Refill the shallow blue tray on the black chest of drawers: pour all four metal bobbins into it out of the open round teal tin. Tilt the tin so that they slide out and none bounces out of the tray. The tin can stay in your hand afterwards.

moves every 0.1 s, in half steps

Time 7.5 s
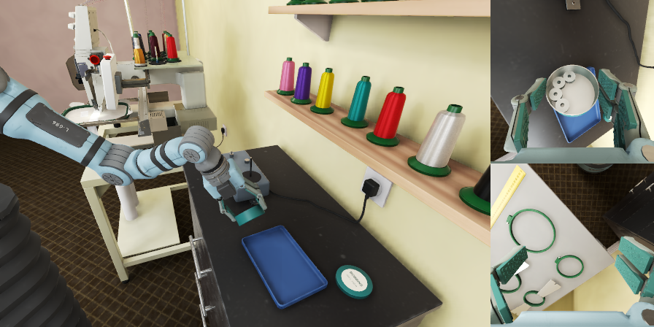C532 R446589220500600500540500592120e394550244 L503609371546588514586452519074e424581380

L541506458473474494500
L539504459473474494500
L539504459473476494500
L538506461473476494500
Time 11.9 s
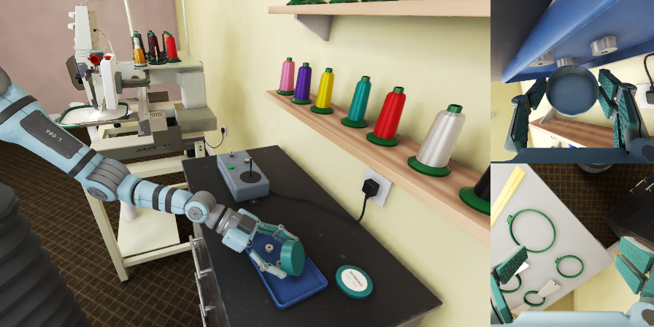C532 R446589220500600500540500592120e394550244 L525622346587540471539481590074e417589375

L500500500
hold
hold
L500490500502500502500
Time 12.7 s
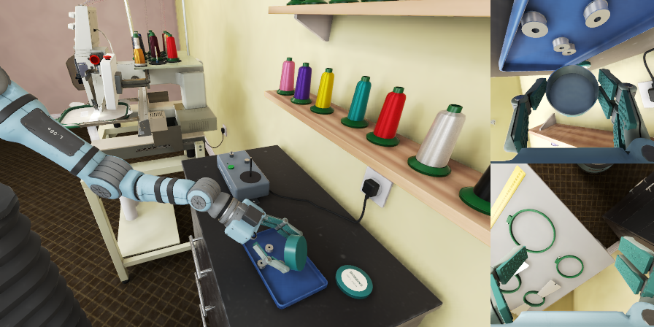C532 R446588220500600500540500592120e394550244 L526615345582551474541480589074e419587374

L509460495512500524500
L509462495514500526500
L509464495514500526500
L509466495514500526500
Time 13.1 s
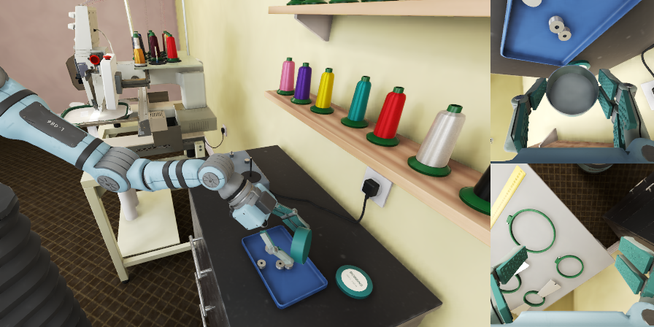C532 R446589220500600500540500592120e394550244 L528607344571568480545479587074e428578370

L509470495512500524500
L505476497509500518500
L502484498506500511500
hold
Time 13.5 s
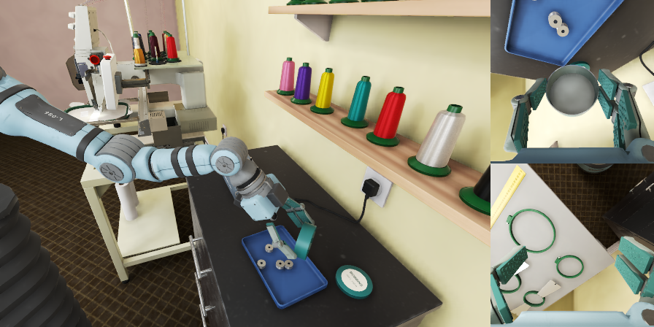C532 R446589220500600500540500592120e394550244 L529603344562577485547479586074e435568365

L500498500
L500498500500500500500
hold
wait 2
L498500500
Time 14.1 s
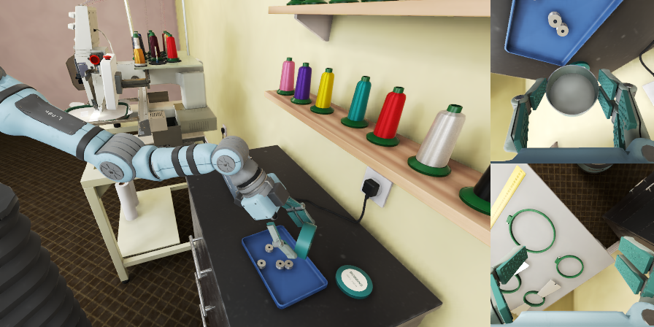C532 R446589220500600500540500592120e394550244 L529603344561577485547479586074e435567364

hold
hold
L500500500
hold
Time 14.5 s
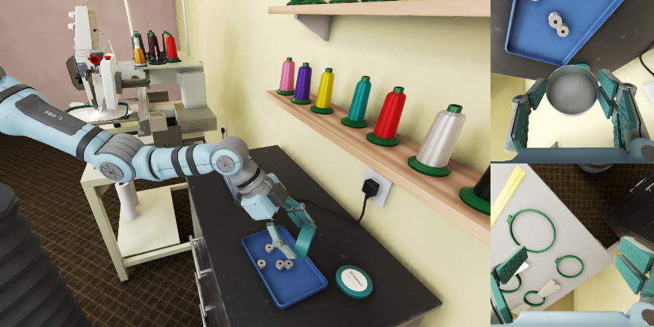C532 R446589220500600500540500592120e394550244 L529603344561577485547479586074e435567364

hold
hold
hold
hold
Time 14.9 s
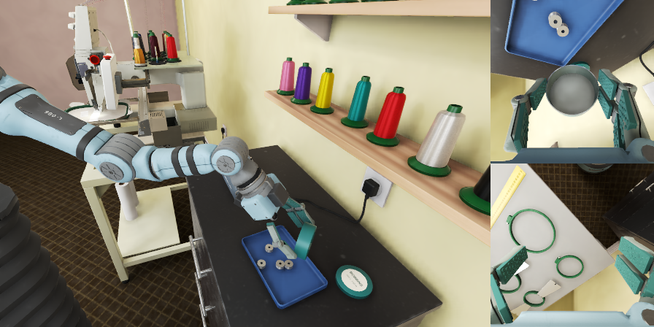C532 R446589220500600500540500592120e394550244 L529603344561577485547479586074e435567364

done
